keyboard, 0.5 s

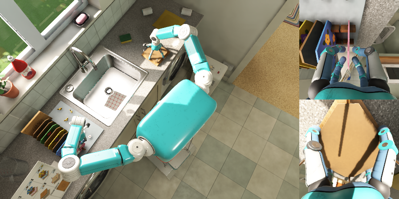R 14 1412 951, 0 100 0, 64 0 76, 126, tips 0 -81 118, 81 0 118, 0 79 119, -79 0 119. L -494 1293 196, -28 87 -42, 92 36 13, 26, tips 0 20 123, 20 0 124, 0 -20 123, -20 0 123. Base. Camera 1438, -2 93 35, 100 3 0

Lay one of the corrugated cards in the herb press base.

R> d1 r13 thumb 0 -11 -7 index 14 1 -8 middle 1 14 -8 ring -15 1 -8 L> x20 thumb 0 -7 0 index -7 0 0 middle 0 7 0 ring 6 0 0
